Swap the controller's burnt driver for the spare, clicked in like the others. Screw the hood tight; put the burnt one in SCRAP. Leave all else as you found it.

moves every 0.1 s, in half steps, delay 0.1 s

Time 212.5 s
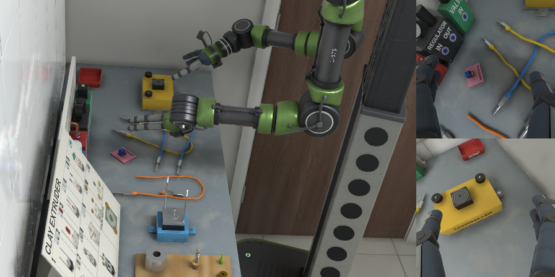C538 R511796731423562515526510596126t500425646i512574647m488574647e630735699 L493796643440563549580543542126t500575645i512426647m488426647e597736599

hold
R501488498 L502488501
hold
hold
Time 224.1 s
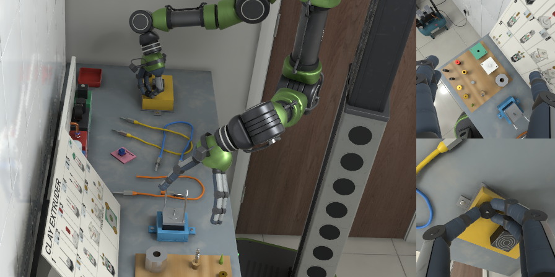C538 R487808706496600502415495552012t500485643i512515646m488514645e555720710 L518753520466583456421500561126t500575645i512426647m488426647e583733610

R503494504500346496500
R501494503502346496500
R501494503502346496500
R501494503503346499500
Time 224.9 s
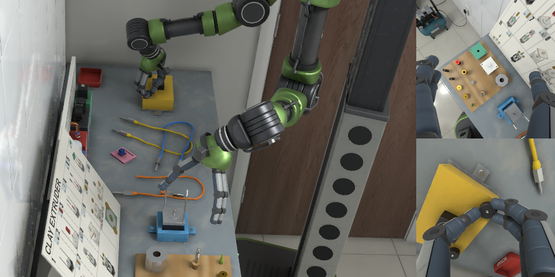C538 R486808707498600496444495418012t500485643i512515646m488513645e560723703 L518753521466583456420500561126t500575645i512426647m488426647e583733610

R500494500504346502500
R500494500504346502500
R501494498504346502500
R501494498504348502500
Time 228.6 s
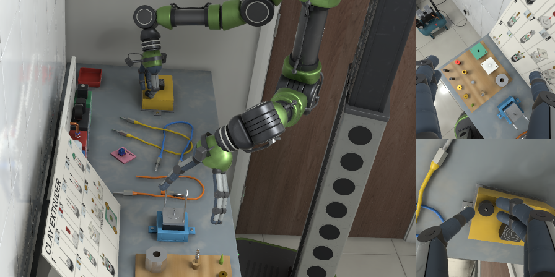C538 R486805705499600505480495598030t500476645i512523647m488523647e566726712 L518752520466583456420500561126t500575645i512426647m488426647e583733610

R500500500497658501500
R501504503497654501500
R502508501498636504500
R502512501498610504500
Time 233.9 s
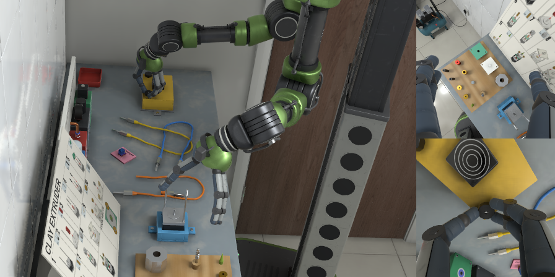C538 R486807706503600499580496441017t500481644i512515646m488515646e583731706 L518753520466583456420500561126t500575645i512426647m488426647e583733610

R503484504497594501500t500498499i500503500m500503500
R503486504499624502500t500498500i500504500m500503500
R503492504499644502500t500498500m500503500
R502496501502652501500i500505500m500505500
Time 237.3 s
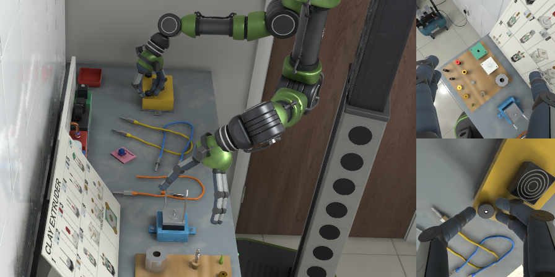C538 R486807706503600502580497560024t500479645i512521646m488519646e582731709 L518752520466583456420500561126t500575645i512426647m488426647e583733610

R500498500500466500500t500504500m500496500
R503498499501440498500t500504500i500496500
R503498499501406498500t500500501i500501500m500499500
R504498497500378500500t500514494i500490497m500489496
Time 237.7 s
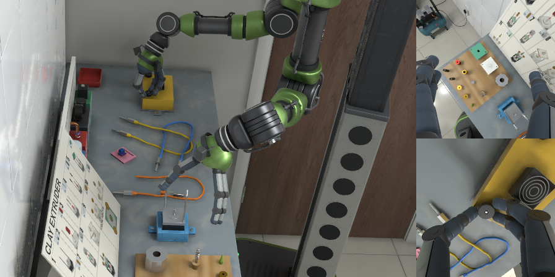C538 R486807706502600504561495579019t500481646i512517646m488516647e579730710 L518752520466583456420500561126t500575645i512426647m488426647e583733610

R504496497498358499500t500527486i500481492m500479491
R505496498498348499500t500523489i500484494m500483493
R506496501498344499500t500519491i500486495m500485494
R506494501498344499500t500522489i500484493m500482492
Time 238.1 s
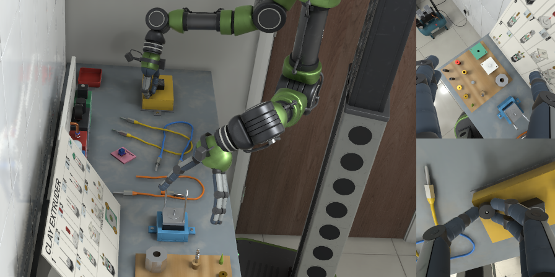C538 R486807706500600505499495600014t500484644i512516645m488514646e567727711 L518753520466583456420500561126t500575645i512426647m488426647e583733610

R506494501498344499500t500525487i500482492m500480490
R505494503498344499500t500528485i500479491m500477489
R505494503499344497500t500530482i500476489m500475487
R504494504499344497500t500532481i500475488m500473486
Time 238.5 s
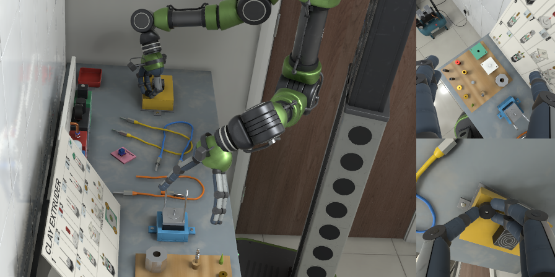C538 R486807706495600503419495559013t500484644i512515645m488514646e556721710 L518753520466583456420500561126t500575645i512426647m488426647e583733610

R504494504500344496500
R504494504499344497500i500475487
R504494506501342498500
R502494505501342498500
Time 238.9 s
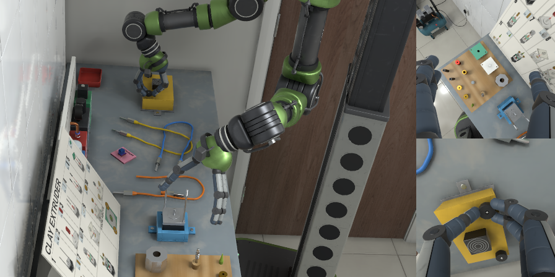C538 R486807706495600498402495480013t500484644i512515645m488514646e553719706 L518753520466583456420500561126t500575645i512426647m488426647e583733610

R502494505503342499500
R500494504503344499500
R500494504503344499500
R500494504503344499500t500527485i500479490m500476488
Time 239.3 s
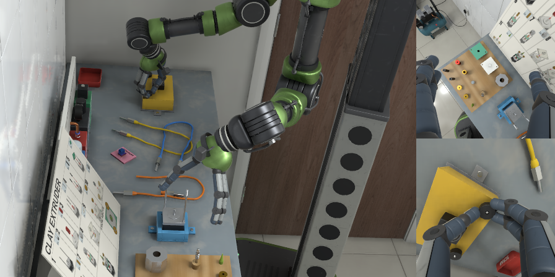C538 R486807706498600495449495414013t500484644i512515645m488514646e560723703 L518752520466583456420500561126t500575645i512426647m488426647e583733610

R499494502503342499500t500522489i500483493m500480491
R499494502503342499500t500524488i500481492m500479490
R500494500502342501500
R500494500502346501500t500528484i500478489m500476487
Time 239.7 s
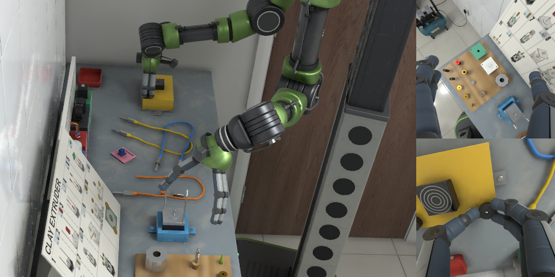C538 R486807706503600495530495405014t500484644i512515645m488514646e573728704 L518752520466583456420500561126t500575645i512426647m488426647e583733610

R503496499503364504500t500528485m500476488
R503496499503390504500
R503496499503428504500t500531481i500475487m500473485
Rt500533480i500474487m500471485
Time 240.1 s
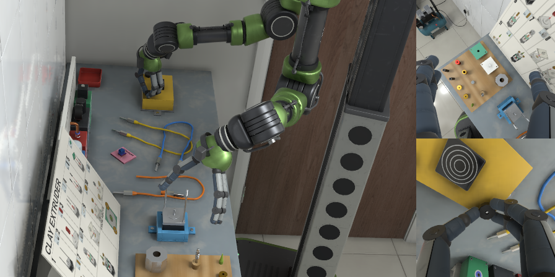C538 R485807706504600498581496442013t500484644i512514645m488514646e582731706 L518752520466583456420500561126t500575645i512426647m488426647e583733610

R504496502499484502500
Rt500528484i500478489m500475487
Rt500523488i500483492m500479490
Rt500524488i500482492m500478490
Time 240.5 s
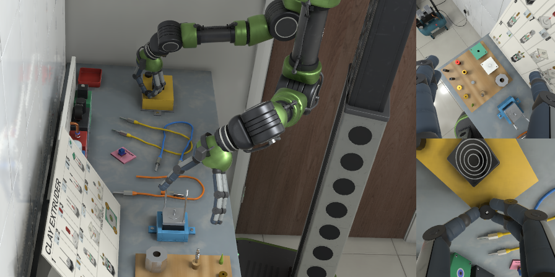C538 R486807706503600498585496448013t500484644i512514645m488514646e583731706 L518753520466583456420500561126t500575645i512426647m488426647e583733610

Rt500521490i500485493m500482492
R502494501500504500500t500507497i500495498m500494498
R502492501500512500500t500499500i500501500m500501500
R502488501500532500500t500498500i500502500m500502500
R504486502500558500500t500497500i500502500m500503500
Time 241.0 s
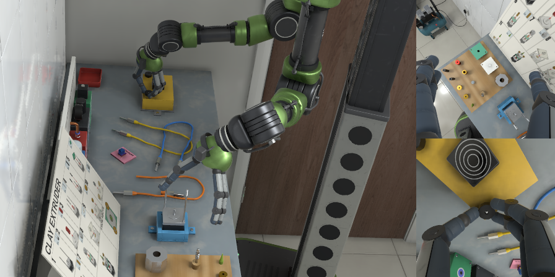C538 R486807706503600498584496445017t500482644i512516645m488516646e582731706 L518753520466583456420500561126t500575645i512426647m488426647e583733610

R503486504500594500500t500497500i500503500m500503500
R504490504500624500500
R503492504500644500500i500503500m500504500
R504494502503652499500t500498501i500503501m500504500
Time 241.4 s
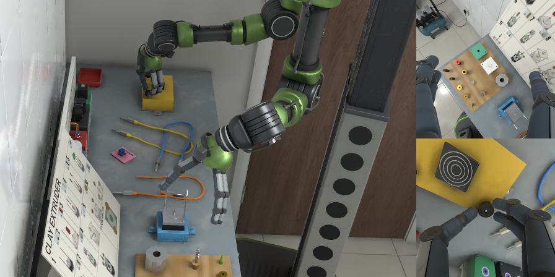C538 R486805707502600496548495412023t500479644i512519645m488519646e575729704 L518752520466583456420500561126t500575645i512426647m488426647e583733610

R505496503503656499500t500498501i500503501
R505498503503656499500t500498501i500503501
R507498504501658498500t500498500
R506498501501658498500
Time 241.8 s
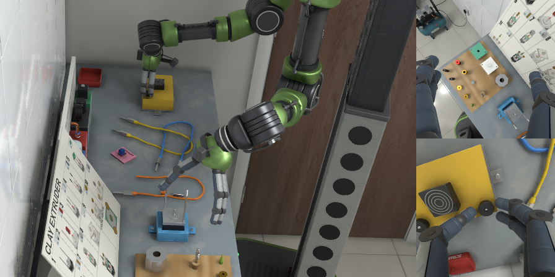C538 R486805706498600496459495409028t500477645i512522646m488523646e563724703 L518753520466583456420500561126t500575645i512426647m488426647e583733610

R506496501501658498500t500499500
R504496500501656498500
R504496500501656498500
R504498500499656497500
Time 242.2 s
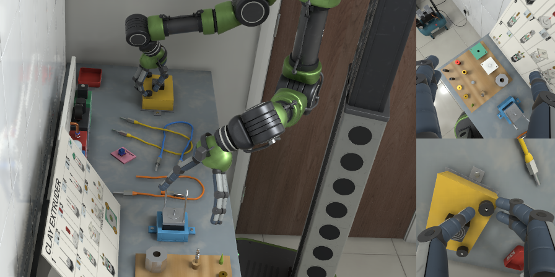C538 R486805706495600499405495470030t500476645i512523646m488523646e554720705 L518753520466583456420500561126t500575645i512426647m488426647e583733610

R505498498499658497500
R504498497498658499500
R504498497498658499500
R504498497498658499500
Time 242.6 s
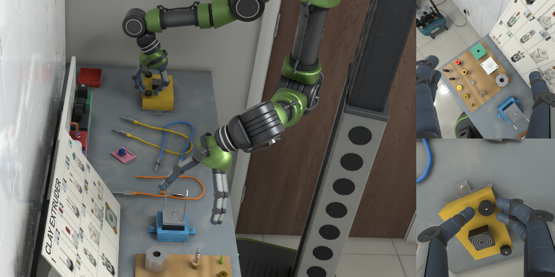C538 R486805706495600503414495551030t500476645i512523646m488523646e556721710 L518753520466583456420500561126t500575645i512426647m488426647e583733610

R501498498498658499500
R501498498498658499500
R501498498497658501500
R501498498497658501500
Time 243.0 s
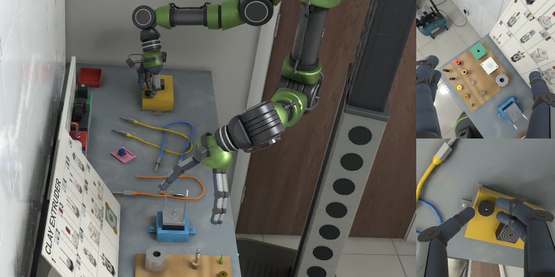C538 R486805706499600505480495598030t500476645i512523646m488523646e566726711 L518752520466583456420500561126t500575645i512426647m488426647e583733610

R500500500497656501500
R502504501497654501500
R502508501498636504500
R502512501498612504500
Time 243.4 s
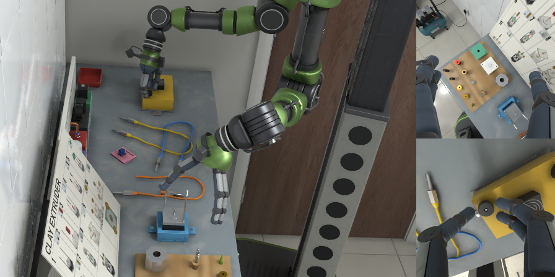C538 R486806706503600504558495581030t500476645i512523646m488523646e578730710 L518752520466583456420500561126t500575645i512426647m488426647e583733610

R500510500498572504500
hold
R502502501499516502500
hold
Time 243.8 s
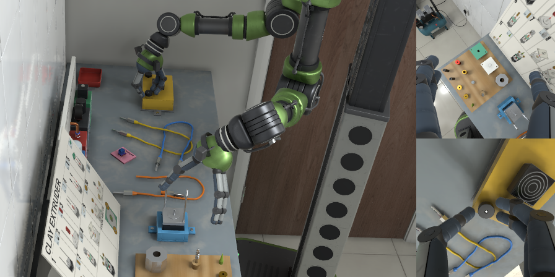C538 R486807706503600502580496560030t500476645i512523646m488523646e582731709 L518752520466583456420500561126t500575645i512426647m488426647e583733610

hold
hold
Rt500503500i500496500m500496500
R502498501500496500500t500504500
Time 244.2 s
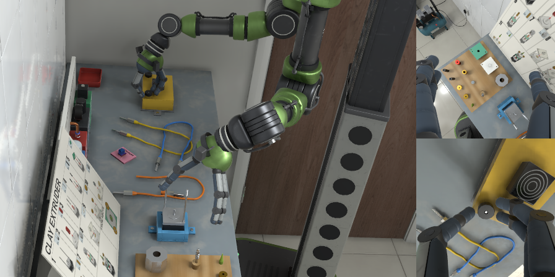C538 R486807706503600502581497559029t500476645i512522646m488522646e583731709 L518752520466583456420500561126t500575645i512426647m488426647e583733610

R500498500500492500500t500504500i500496500m500496500
R500498500500486500500t500504500i500496500m500496500
R500498500500466500500t500504500i500496500m500496500
R503498499502442501500t500504499i500497499m500497499
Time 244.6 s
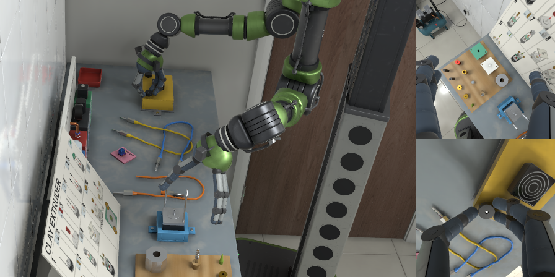C538 R486807706503600502576496564020t500481645i512518646m488518646e582731709 L518752520466583456420500561126t500575645i512426647m488426647e583733610

R503498499500410500500t500521491i500484494m500484494
R503498499500382500500t500535478i500472486m500472486
R503498499500364500500t500539473i500469483m500469483
R504496500500354500500t500537475m500471484
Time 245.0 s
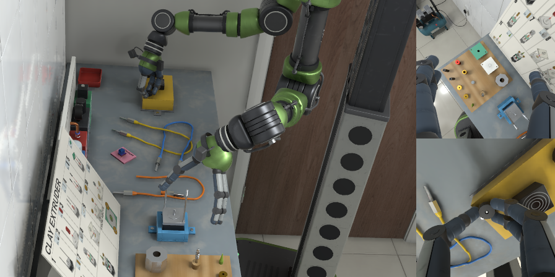C538 R486807705501600505532495594013t500485643i512515645m488514645e574729711 L518753520466583456420500561126t500575645i512426647m488426647e583733610

R504494502498352499500t500535477i500469484m500472485
R505494503498350499500t500535477i500468483m500471485
R504494502498350499500
R504494502499350497500
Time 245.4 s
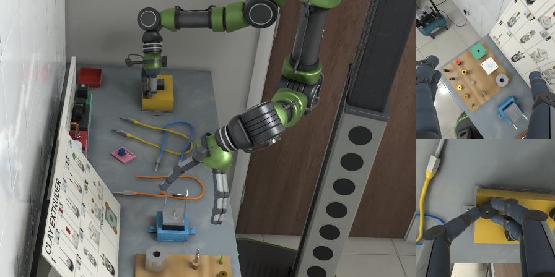C538 R486807706497600504456495590012t500485643i512515646m488514645e562724711 L518752520466583456420500561126t500575645i512426647m488426647e583733610

R503494504499350497500
R503494504499350497500
R503494504499348497500
R503494504501348498500
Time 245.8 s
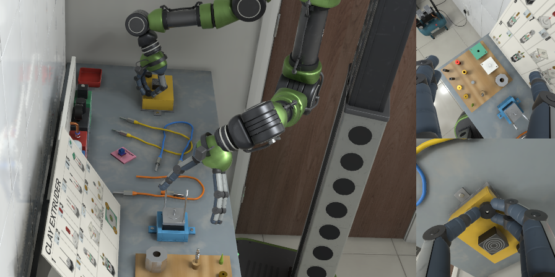C538 R487807706495600500405495531012t500485643i512515646m488514645e554720709 L518752520466583456421500561126t500575645i512426647m488426647e583733610

R503494504501348498500
R501494503503350499500
R501494503503350499500
R501494503503348499500
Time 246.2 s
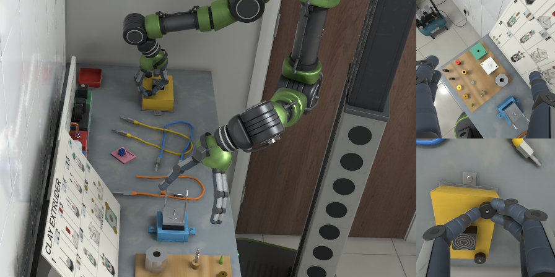C538 R486807707496600496411495454012t500485643i512515646m488514645e554720705 L518752521466583456420500561126t500575645i512426647m488426647e583733610

R501494503504348500500t500534478i500469483m500472485
R501494503504348500500
R500494500504348500500
R500494500504348502500
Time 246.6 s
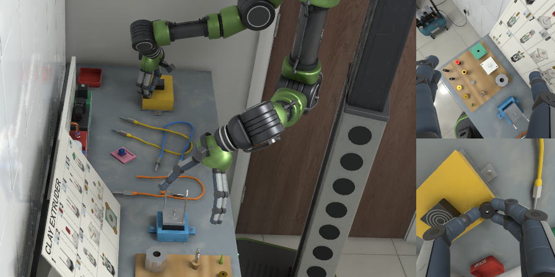C538 R486807707499600495471495404012t500485643i512515645m488514645e563725703 L518752520466583456420500561126t500575645i512426647m488426647e583733610

R500494500504348502500
R500494500504348502500
R503494499503348504500
R503496499501352503500
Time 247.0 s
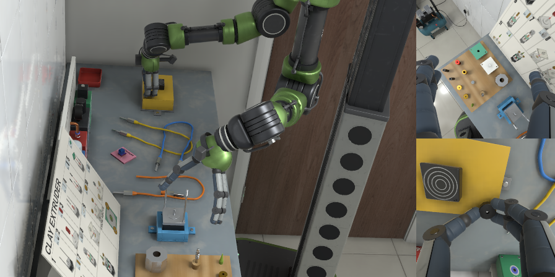C538 R485807706504600496557495418012t500485643i512515646m488513645e576729704 L518752520466583456420500561126t500575645i512426647m488426647e583733610

R503498499501368503500
R503500499501392503500
R504492500500430504500
R504484500500462504500
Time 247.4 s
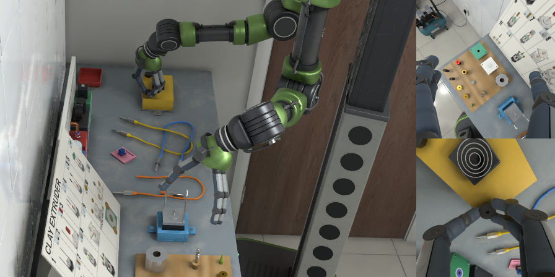C538 R485807706505600499590495458012t500485643i512515646m488513645e583731706 L518753520466583456420500561126t500575645i512426647m488426647e583733610

R505472503
R504466500501498503500
R508470493501526503500
R510480480501554503500t500533480i500467482m500473486
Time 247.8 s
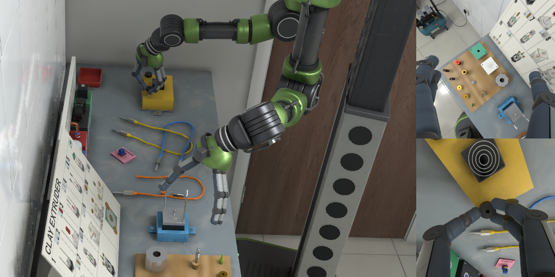C538 R486802706504600499591496458012t500486643i512516646m488513645e585732706 L518752520466583456420500561126t500575645i512426647m488426647e583733610

R514490471501586503500
R512496466504608502500
R515500465504622502500
R513502464503628504500
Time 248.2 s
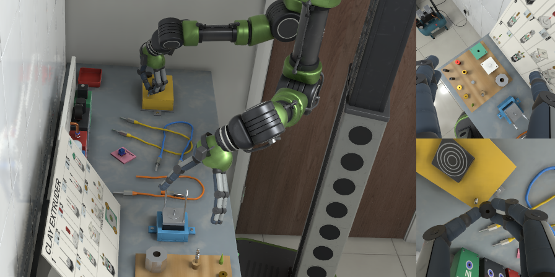C538 R488802700503600498555497417012t500486643i512516646m488513645e581731704 L518752520466583456420500561126t500575645i512426647m488426647e583733610

R515508465503632504500
R516514463503632504500
R516520463501632503500
R516522463501630503500
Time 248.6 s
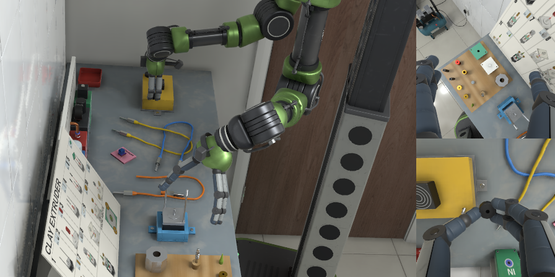C538 R490804694499600498488498401012t500486643i512516646m488513645e571728700 L518753520466583456420500561126t500575645i512426647m488426647e583733610

R516524468499630502500
R513524473500630500500
R512526481498630499500
R510526485498630499500
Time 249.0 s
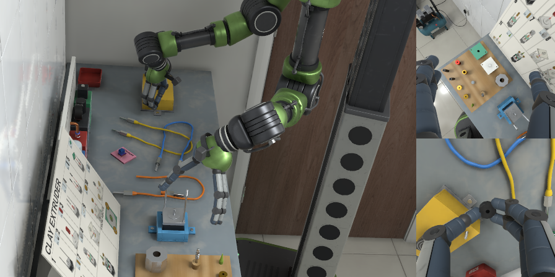C538 R492809690497600499428497431012t500486643i512516646m488513645e561723697 L518753520466583456420500561126t500575645i512426647m488426647e583733610

R510526489496620500500
R509528491496604500500i500466481
R507534495498572499500
R504540497
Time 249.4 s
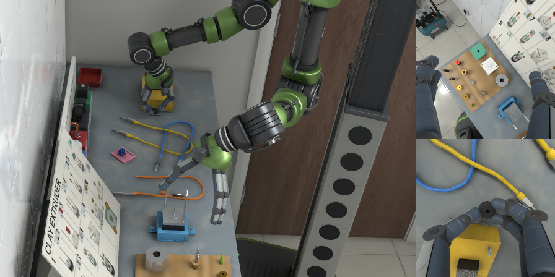C538 R493813688496600499404496474012t500486643i512516646m488513645e555720699 L518753520466583456420500561126t500575645i512426647m488426647e583733610

R503540499
R502536501
hold
R504512502499500502500
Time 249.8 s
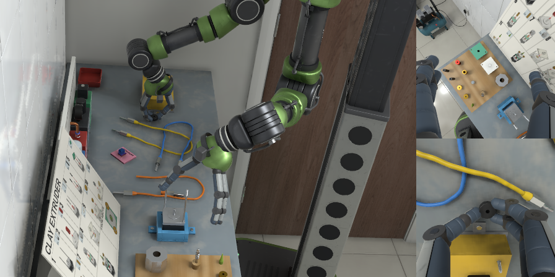C538 R493819688497600499402497481012t500486643i512516646m488513645e549716698 L518753520466583456420500561126t500575645i512426647m488426647e583733610

R504504502
Rt500532481i500466480
hold
hold
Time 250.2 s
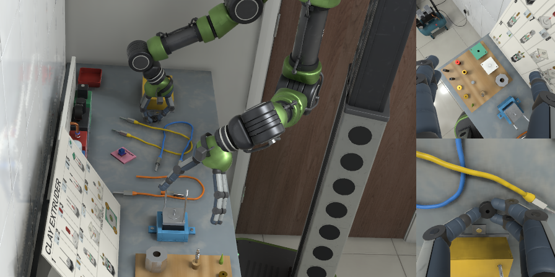C538 R493819688496600499402496481012t500485643i512516646m488513645e550717698 L518752520466583456420500561126t500575645i512426647m488426647e583733610

R502496501t500525487i500473486m500480490
Rt500509497i500490497m500493498
R502494501t500499500i500501500m500501500
R504492502t500498500i500502500m500502500
R504486502t500498500i500503500m500503500
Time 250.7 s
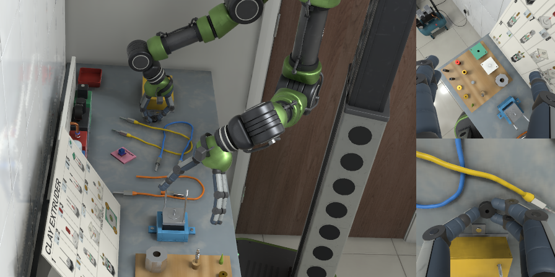C538 R493819688496600499402496481017t500483644i512518646m488514645e550717698 L518753520466583456420500561126t500575645i512426647m488426647e583733610

R504480502t500498500i500503500m500503500
R502470501
R502462501499504502500t500499499
R502454510495528511500t500499500i500502500m500504500
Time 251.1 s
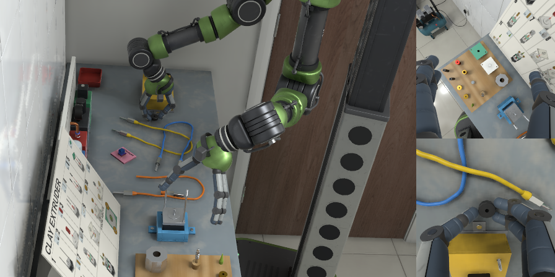C538 R493815688496600499402496481021t500481644i512521646m488517645e554719699 L518753520466583456420500561126t500575645i512426647m488426647e583733610

R501446521491556522500t500497501m500505501
R500440536485586530500t500496502
R498436548479608532500i500501500m500503501
R496440563477620524500t500497501
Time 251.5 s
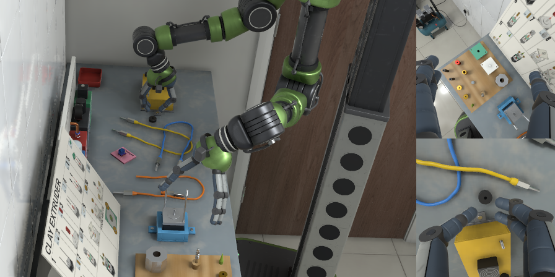C538 R492808691485599497402485510027t500478645i512522646m488521646e568727704 L518753520466583456420500561126t500575645i512426647m488426647e583733610

R491446572476626513500m500502500
R488460583476626504500m500501500
R484476590475628501500
R484488595475628501500
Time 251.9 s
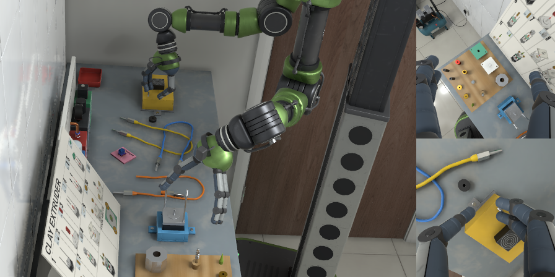C538 R490800702475597499431483570030t500476645i512523647m488523646e577730710 L518752520466583456420500561126t500575645i512426647m488426647e583733610

R483494597477628502500
R485496598477626502500
R482498598477628502500
R481500596479628492500
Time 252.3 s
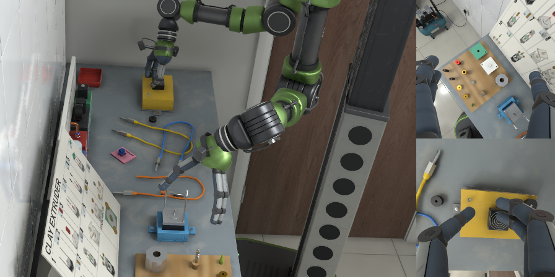C538 R487799717476597504491494599030t500476645i512523647m488523646e583731713 L518752520466583456420500561126t500575645i512426647m488426647e583733610

R482504589479628479500
R481508578483618467500
R484514564486602462500
R488524541491570469500
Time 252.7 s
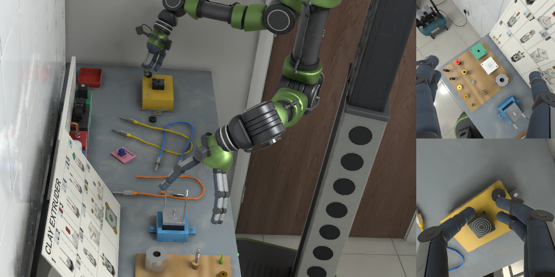C538 R485800731491599505554501584030t500476645i512523647m488523646e579730716 L518752520466583456420500561126t500575645i512426647m488426647e583733610

R496534522495540482500
R502536510
R504532502
R504520500
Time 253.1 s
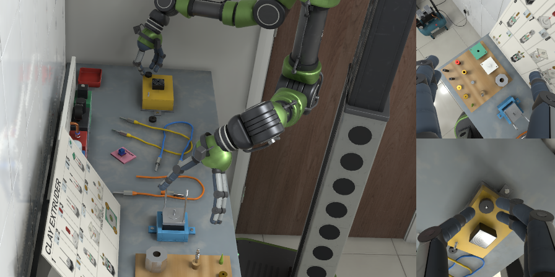C538 R484806735503600503573496569030t500476645i512523647m488523646e574729718 L518752520466583456420500561126t500575645i512426647m488426647e583733610

hold
hold
hold
hold
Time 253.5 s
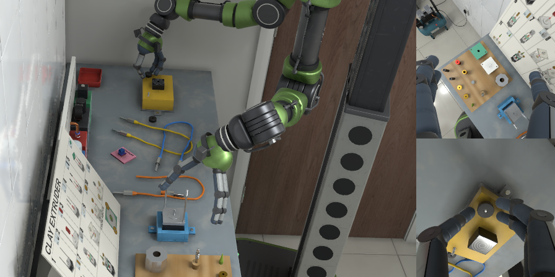C538 R484807735503600503573496569030t500476645i512523647m488523646e574728718 L518752520466583456420500561126t500575645i512426647m488426647e583733610

hold
R502500501
R500502500498500499500
hold
R499500502
hold
